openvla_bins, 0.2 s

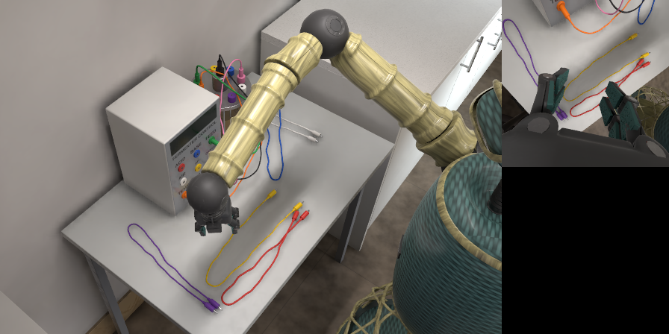R -81 141 1318, 4 37 93, 100 -7 -2, 66. Base. Camera 1283, 2 -65 -76

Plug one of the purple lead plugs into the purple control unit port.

117 163 121 117 91 87 150 128 128 128
